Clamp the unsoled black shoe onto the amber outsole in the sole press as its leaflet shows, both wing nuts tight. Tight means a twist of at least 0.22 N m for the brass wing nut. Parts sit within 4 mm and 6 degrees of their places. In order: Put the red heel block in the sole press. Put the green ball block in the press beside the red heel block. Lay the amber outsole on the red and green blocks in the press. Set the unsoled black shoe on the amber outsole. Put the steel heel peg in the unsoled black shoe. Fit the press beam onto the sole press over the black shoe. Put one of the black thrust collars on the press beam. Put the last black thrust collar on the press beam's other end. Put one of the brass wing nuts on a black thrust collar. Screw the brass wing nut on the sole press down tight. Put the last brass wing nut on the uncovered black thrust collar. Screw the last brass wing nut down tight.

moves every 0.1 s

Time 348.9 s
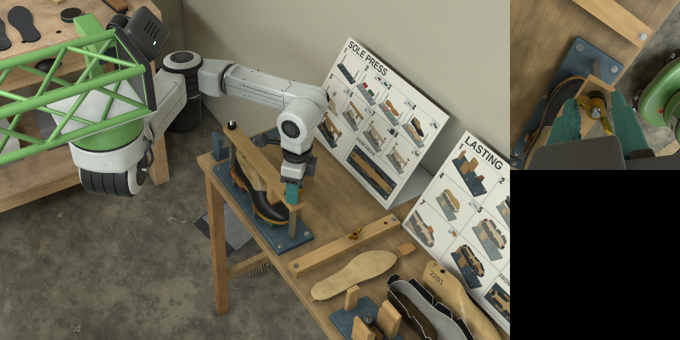C544 R523781521500600500472500404034e457729569

R506475499500496499500e506494499
R516483498500489500503
R527495498500483500500
R534502498500481500500
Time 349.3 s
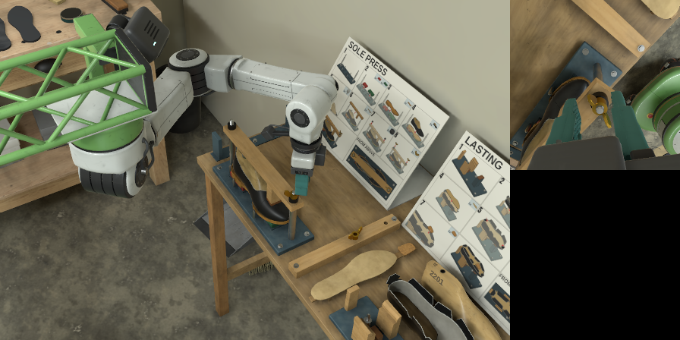C544 R529774520500600500486500401034e463727568

R537507498500482500500
R539510498500482500500
R539512498500481499500e528504485
R537515498500481499500e526503485
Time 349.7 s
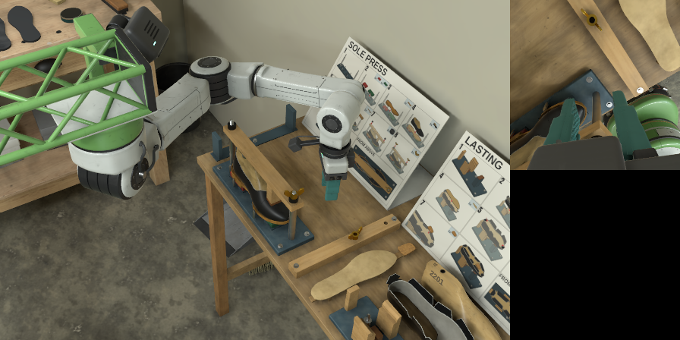C544 R543777520499600500510500400037e475728562

R532518498500482499500
R528522499500482500500
R523525499500482499500
R519528499500482499500
